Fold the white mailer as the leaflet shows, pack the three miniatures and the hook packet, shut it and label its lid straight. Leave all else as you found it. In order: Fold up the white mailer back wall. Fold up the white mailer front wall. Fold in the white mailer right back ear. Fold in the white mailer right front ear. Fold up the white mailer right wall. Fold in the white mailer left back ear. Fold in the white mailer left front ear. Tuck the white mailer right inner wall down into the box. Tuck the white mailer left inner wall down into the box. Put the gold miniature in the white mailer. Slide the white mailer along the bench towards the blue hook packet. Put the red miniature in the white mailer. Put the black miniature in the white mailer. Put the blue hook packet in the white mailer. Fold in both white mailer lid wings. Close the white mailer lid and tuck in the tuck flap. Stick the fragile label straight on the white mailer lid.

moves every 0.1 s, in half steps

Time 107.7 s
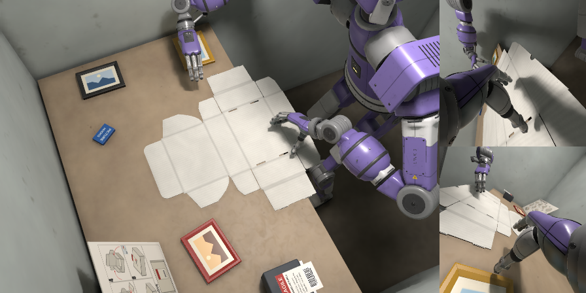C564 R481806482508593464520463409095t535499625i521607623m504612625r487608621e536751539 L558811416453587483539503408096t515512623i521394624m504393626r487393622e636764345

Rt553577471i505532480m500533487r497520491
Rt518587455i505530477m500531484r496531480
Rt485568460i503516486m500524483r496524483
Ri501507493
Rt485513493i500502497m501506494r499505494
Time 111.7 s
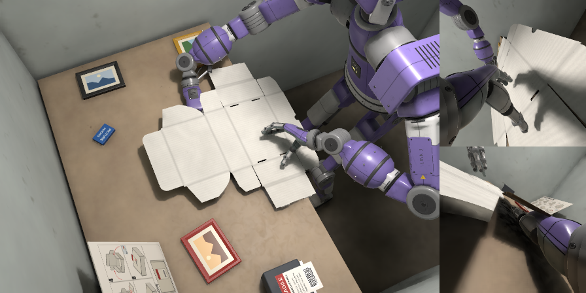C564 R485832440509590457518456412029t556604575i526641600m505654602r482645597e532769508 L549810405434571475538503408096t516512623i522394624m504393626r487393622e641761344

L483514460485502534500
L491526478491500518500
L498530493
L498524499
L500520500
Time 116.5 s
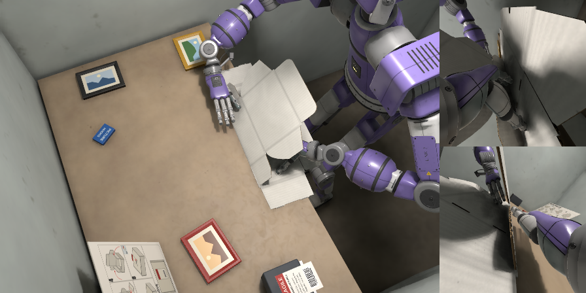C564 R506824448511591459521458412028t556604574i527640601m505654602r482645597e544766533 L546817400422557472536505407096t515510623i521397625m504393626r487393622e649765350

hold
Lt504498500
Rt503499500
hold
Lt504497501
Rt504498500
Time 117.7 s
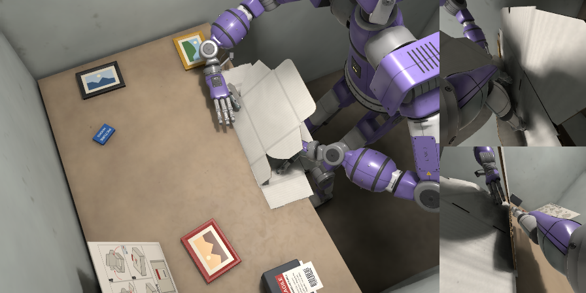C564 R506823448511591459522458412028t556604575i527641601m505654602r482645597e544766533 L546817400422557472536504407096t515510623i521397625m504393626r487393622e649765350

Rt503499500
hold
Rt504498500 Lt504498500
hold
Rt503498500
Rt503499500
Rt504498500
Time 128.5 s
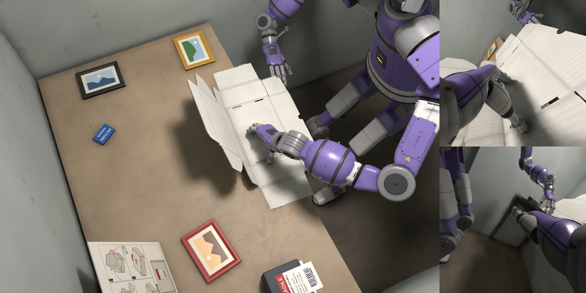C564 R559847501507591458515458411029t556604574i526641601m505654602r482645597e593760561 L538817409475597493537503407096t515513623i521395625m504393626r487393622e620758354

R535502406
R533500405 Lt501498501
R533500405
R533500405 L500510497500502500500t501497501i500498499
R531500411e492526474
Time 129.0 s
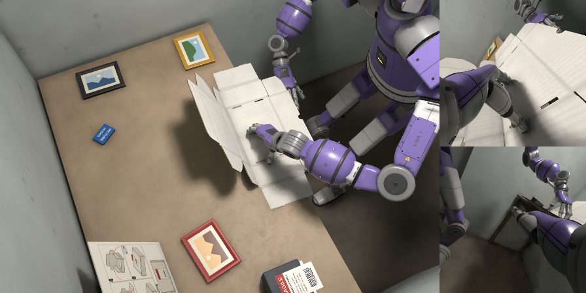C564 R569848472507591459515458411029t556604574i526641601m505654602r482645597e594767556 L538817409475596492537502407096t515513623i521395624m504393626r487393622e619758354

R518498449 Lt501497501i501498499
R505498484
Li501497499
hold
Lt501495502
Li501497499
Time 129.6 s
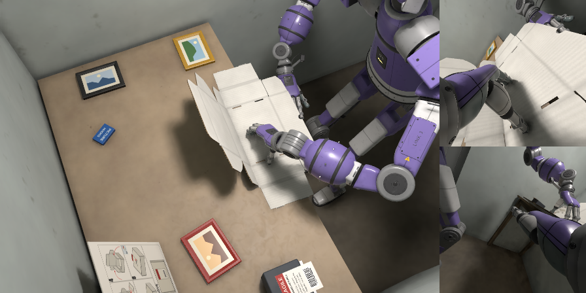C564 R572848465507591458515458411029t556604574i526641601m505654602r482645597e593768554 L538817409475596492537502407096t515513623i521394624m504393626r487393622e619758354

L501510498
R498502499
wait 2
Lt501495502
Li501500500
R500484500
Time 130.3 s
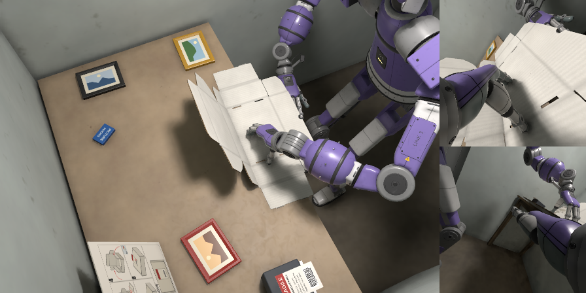C564 R572847465507591458515458411029t556604574i526641601m505654602r482645597e593769554 L538817409475596492537502407096t515513623i521393624m504393626r487393622e619758353

R498458499500502500500
R501444498500504500500
R510438497500504500500
R509436494 Li500501501
R498438493500502500500
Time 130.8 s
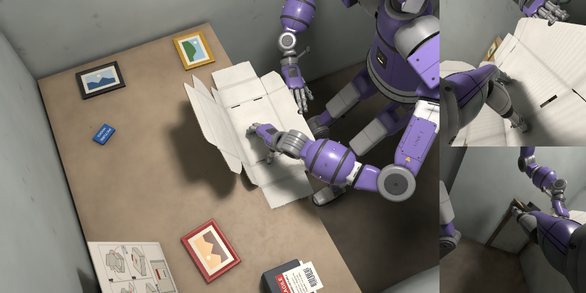C564 R573832464506591459513458410029t556604574i526641601m505654602r483644598e590759561 L538817409474596493537503407096t515513623i520393624m503393625r487393622e619758353

R481442488 Lm501501500
R466446485e460470507
R454456481e460482497 Lt501494502
R444470478e467498488 Li502501501
R438484476r498502497e473512480 Lt501494502
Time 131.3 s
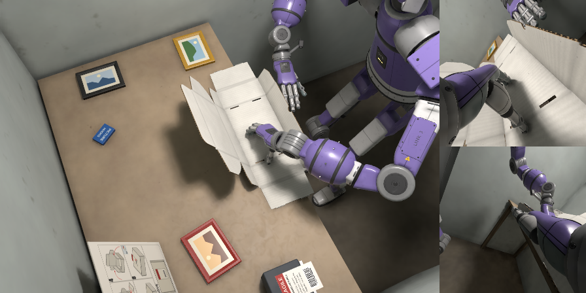C564 R563821460506591459513458410029t556604574i526641601m505654602r486642600e580754562 L538817409474596492537502407096t513512623i520394624m504394625r487393622e619758354

R435496477500500500500r496504496e475520474 Lt502494502i503501501m501500500
R438506479507500500500r495504496
R445512484516502502500r494504495 Lt506497501
R459512492517502500500r494503496 Lt507497501
R478508499510502500500r493501499 Li502501500m499500500
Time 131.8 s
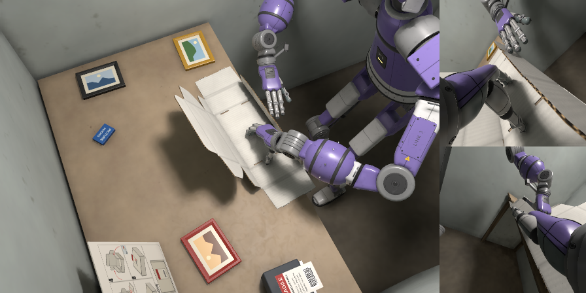C564 R550822456505594466514466407029t556604574i526641601m505654602r486650592e572757555 L537817409474596492537502407096t512511623i521395624m505394625r487393622e619758354

Rr493499502 Lt508497501
Rr493497503 Lt508497501i502500500
Rr492497504 Lt509497502
Rr492496504
R496506502r492495505 Lt510497501i502499500
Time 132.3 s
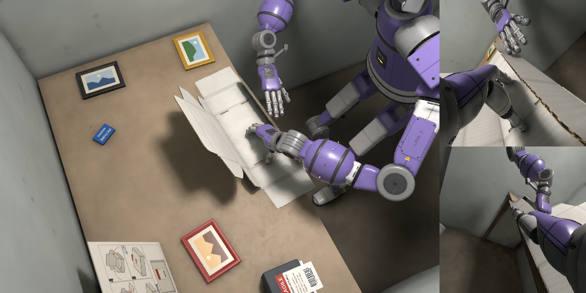C564 R550822457504594467515467407029t556604574i526641601m505654602r483649592e571756555 L537817409474596492536502407096t512511623i521396625m504394625r487393622e619758354

Rr492495506
Rr493495506 Lt510498501i502499500
Rr494493507 Lt511498501
Rr495494506 Li501499500
Rr496494506
R499506502r496494506 Lt511497501
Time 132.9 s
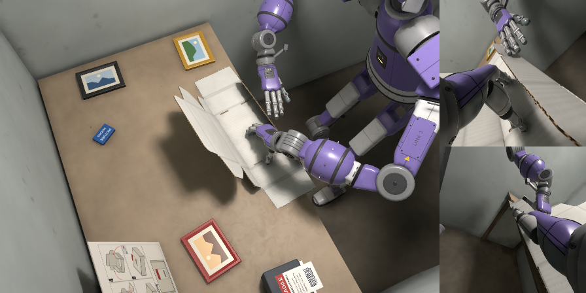C564 R549822457504594467514466407029t556604574i526641601m505654602r481646596e571756555 L537817409474596492536502407096t514511623i522394624m504394625r487393622e619758354

R514502505495502496500 Lt512497501
R533498509486502495500r497494506 Li501500500
R543496512488502496500r498495505
R545496513492502497500r498498502
R544500515r499501499 Lt512497500
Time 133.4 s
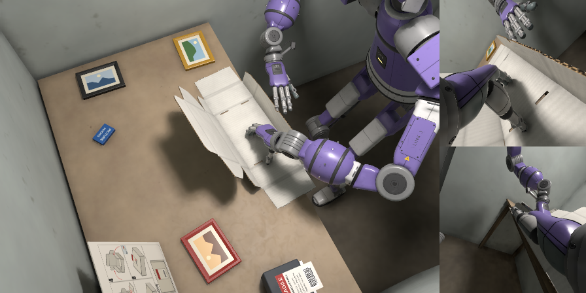C564 R558820458506591458513458410029t556604574i526641601m505654602r479638604e578755560 L537817409474596492536502407096t514511623i522394624m504394625r487393622e619758354

R544506518 Li500501500
R542510524r500503498e517484520
R536512532r503504496e520482520 Lt510496501
R519510554r504504496e527472527 Lt509496501
R505504581502500501500 Lt508498500i500502501
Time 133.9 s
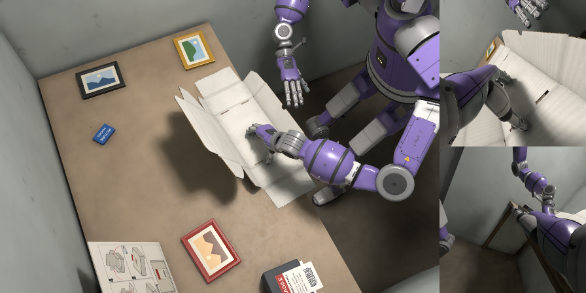C564 R568822467506591458512458410029t556604574i526641600m505654602r481644599e584750566 L537817409474596492536502407096t516511623i522394624m504394625r487393622e619758354

R489494592508502503500
R477484588514502505500
R476482569518502506500 Lt505497500
R481484546516502505500e463428510 Lt503497500i500502500
R482484534514502505500 Lt501497500
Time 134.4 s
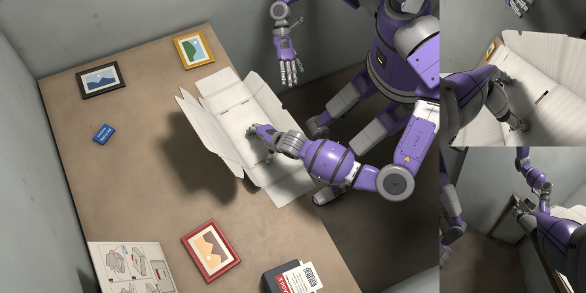C564 R563819488501595469512469406029t556604574i526641600m505654602r483645598e582731573 L538817409474596492536502407096t514511622i521394624m504394625r487393622e619758353

R483484530514502505500 Lt500496501
R484484528514502505500e489458504 Lt504496501
R482480531517502508500e520472513 Lt501496501i500504501
R476476542521502508500e542482517 Lt506496501i500506502
R473476547522504507500e548488516 L503510500503500500500t506497501i500508503
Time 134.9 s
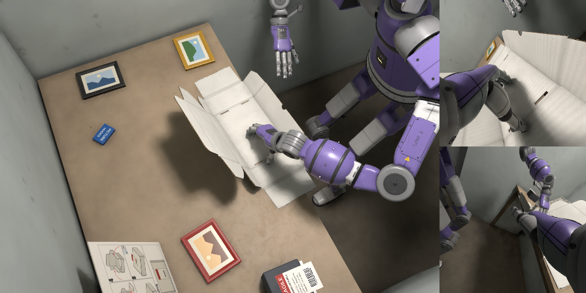C564 R559814496496598481512482402029t556604574i526641600m505654602r483645597e584721575 L538817409475596492537502407096t513511622i521394623m504394625r487393622e619758353

R479486532516502505500 Li500509503
R489494514 Li501510503
L503512500t505496501i501510502
Li501510502
Li500510502
Li501510503
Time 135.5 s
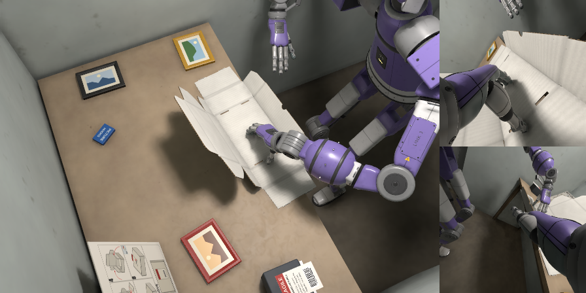C564 R555811503493599490511491401029t556604574i526641600m505654602r483645597e588720576 L538817409474596493536503407096t514512622i521398625m504394625r487393622e619758353

Rt510492505i500498502m500497503
Rt522467521i498487512m500487512r501494506 Li501510502
Rt513438538i496474519m499470519r502487512
Rt479416544i496473517m499467517r504476518 Li501509502
Rt441416528i497480510m500469510r504475515
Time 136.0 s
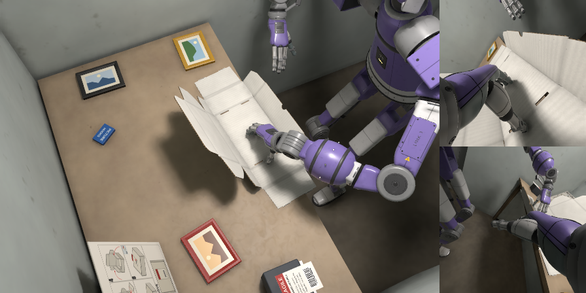C564 R555811503493599490511491401051t576559604i523619618m504631619r484635607e588720576 L538817409474596493536503407096t514512622i521399626m504394625r487393622e619758353

Rt447446511m500482504r502483509
Rt469472498m500491502r501486506
Rt489490497
hold
Rr500498500 Li501508501
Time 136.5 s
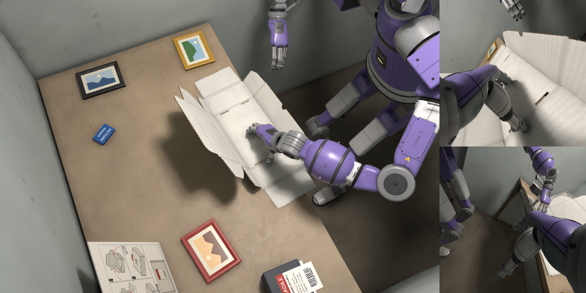C564 R555811503493599490511491401096t516488623i521602626m504607625r487607622e588720576 L538817409474596493536503407096t514512622i521400626m504394625r487393622e619758353

Rt499500500
hold
Li501510503
Li501511503
Li501509502
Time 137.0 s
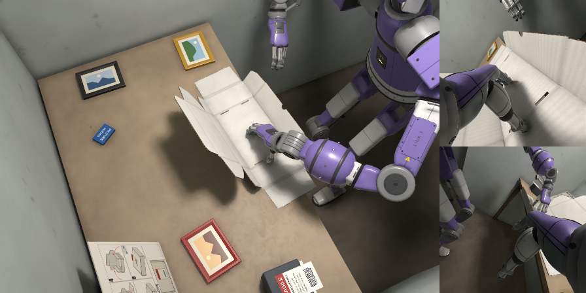C564 R555811502493599490511491401096t515488623i521602626m504607625r487607621e588720576 L538817409474596493536503407096t514512622i521400626m504394625r487393622e619758353

Li501508501
Li501507501
Li501506501
hold
Li501507502
Li501508502
Li501509502
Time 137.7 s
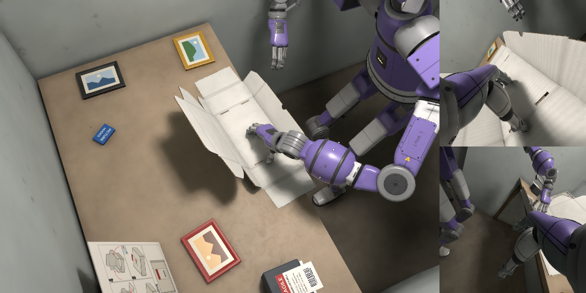C564 R555811503493599490511491401096t515488623i521602626m504607625r487607621e588720576 L538817409474596493536503407096t514512622i521400626m504394625r487393622e619758353

Li501508502
hold
Li501507501
hold
Li501506501
Li501508502
Li501509502
Li501508502
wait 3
Li501507501
hold
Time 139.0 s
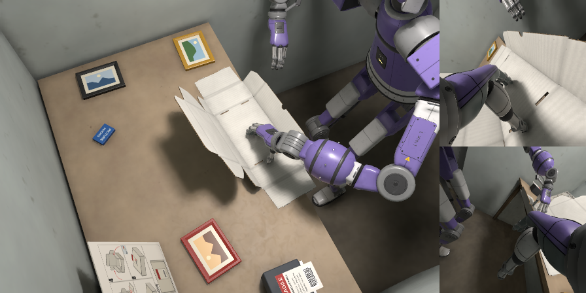C564 R555811503493599490511491401096t515488623i521602626m504607625r487607621e588720576 L538817409474596493536503407096t514512622i521400626m504394625r487393622e619758353

hold
hold
Li501508502
hold
Li501509502
hold
Li501509502
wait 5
Li501508502
hold
hold
hold
Li501507501
Li501506501
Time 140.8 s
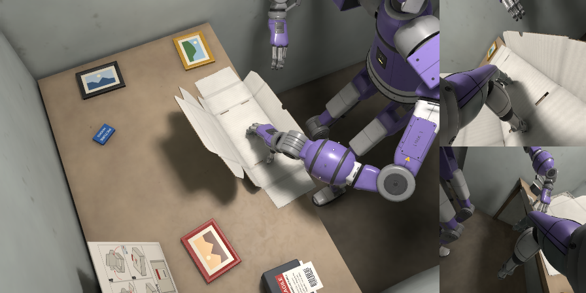C564 R555811503493599490511491401096t515488623i521602626m504607625r487607621e588720576 L538817409474596493536503407096t514512622i521400626m504394625r487393622e619758353

hold
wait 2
Li501507502
hold
Li501507501
Li501506501
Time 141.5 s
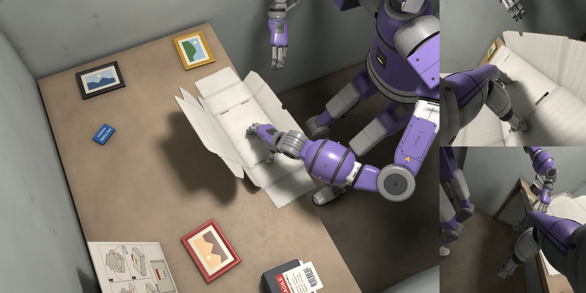C564 R555811503493599490511491401096t515488623i521602626m504607625r487607621e588720576 L538817409474596493536503407096t514511622i521400626m504394625r487393622e619758353

hold
Li501507502
hold
Li501506501
hold
hold
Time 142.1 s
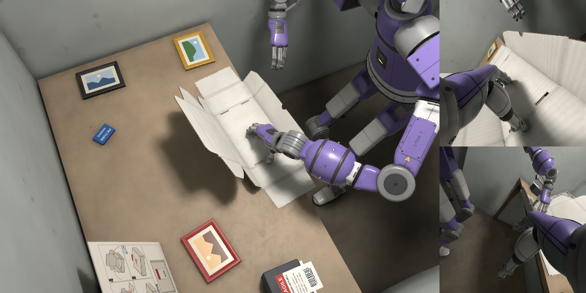C564 R555811502493599490511491401096t515488623i521602626m504607625r487607621e588720576 L538817409474596493536503407096t514511622i521400626m504394625r487393622e619758353

Li501507502
Li501508502
hold
Li501507501
Li501506501
hold
Li501507502
hold
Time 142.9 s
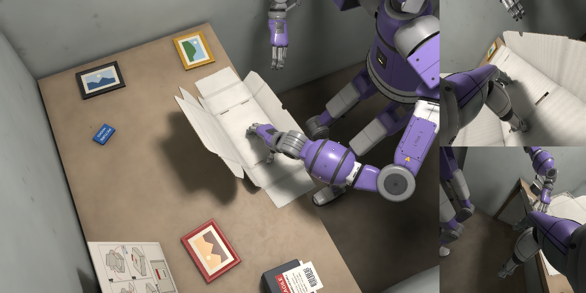C564 R555811503493599490511491401096t515488623i521602626m504607625r487607621e588720576 L538817409474596493536503407096t514511622i521400626m504394625r487393622e619758353

Li501509502
Li501508502
Li501507501
hold
Li501506501
Li501508502
Li501509502
hold
Li501507502
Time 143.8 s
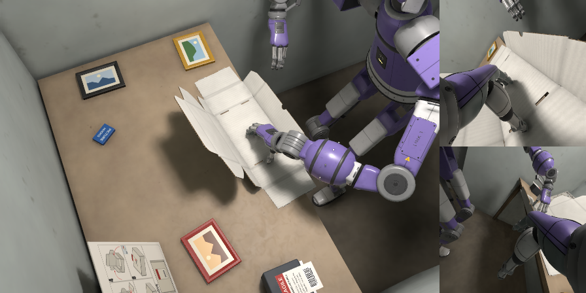C564 R555811503493599490511491401096t515488623i521602626m504607625r487607621e588720576 L538817409474596493536503407096t514511622i521400626m504394625r487393622e619758353

Li501508502
Li501507501
hold
Li501506501
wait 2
Li501507502
Li501508502
Li501509502
Li501508502
hold
Li501507501
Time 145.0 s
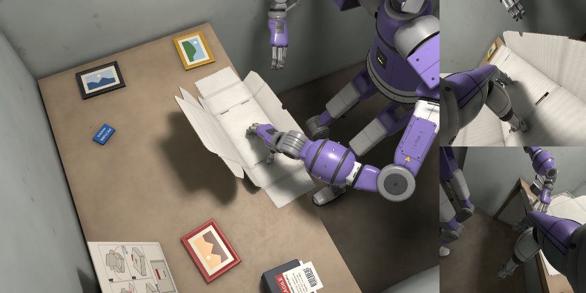C564 R555811503493599490511491401096t515488623i521602626m504607625r487607621e588720576 L538817409474596493536503407096t514511622i521401626m504394625r487393622e619758353

hold
Li501506501
Li501507502
Li501506502
Li501507501
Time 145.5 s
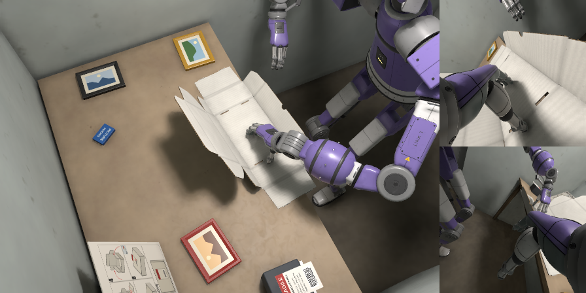C564 R555811502493599490511491401096t515488623i521602626m504607625r487607621e588720576 L538817409474596493536503407096t514511622i521400626m504394625r487393622e619758353

Li501506501
Li502505501
Li501506502
hold
Li501505501
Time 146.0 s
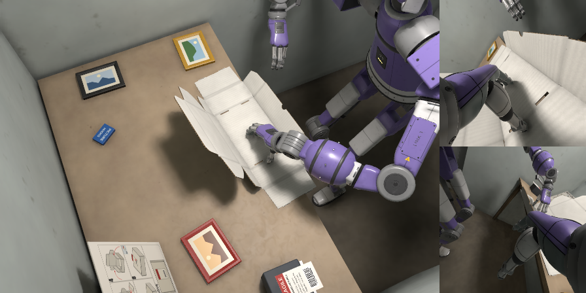C564 R555811503493599490511491401096t515488623i521602626m504607625r487607621e588720576 L538817409474596493537503407096t514511622i521401626m504394625r487393622e619758353

hold
Re520518503 Li502502500e503504502
Re538536503 Li502499500
Re543542502 Li502498499
Re546546499 Li501497499
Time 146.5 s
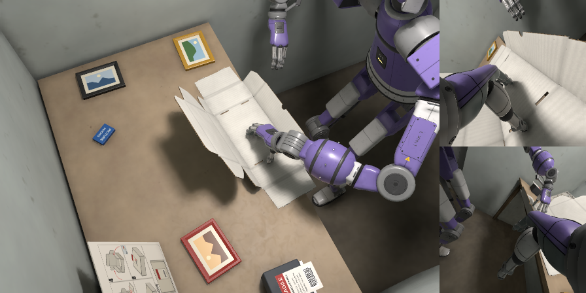C564 R555811503493599490511491401096t515488623i521602626m504607625r487607621e594726576 L538817409474596493537503407096t514511622i521401626m504394625r487393622e619758353

Re546550495 Li501496499
Re547554490 Li501495498
Re549560484 Li501494498
Re551564478 Li501494498
Re544556478 Li501493497
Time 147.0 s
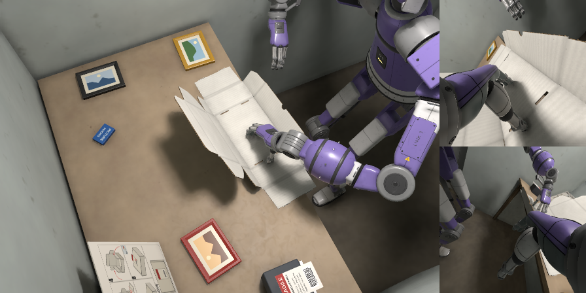C564 R555811503493599490511491401096t515488623i521602626m504607625r487607621e608742573 L538817409474596492537502407096t515510622i521399626m504394625r487393622e619758353

Li501492497
hold
R498500499 Li501492497
hold
hold
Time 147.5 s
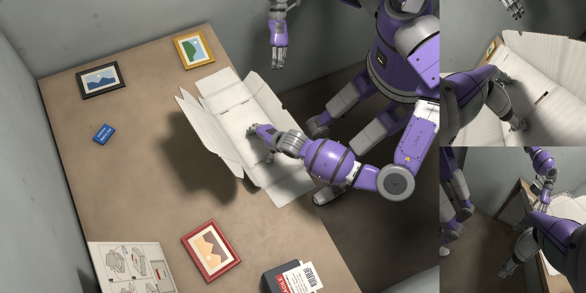C564 R555811502493599490511491401096t515488623i521602626m504607625r487607621e610745571 L538817409475596491537501407096t514510622i521393624m504394625r487393622e619758354

Li501496498
R497500500
R469498505500498503500 Li501497499
R428494509502494504500 Li500497499
R403492513504490505500 Li500498499
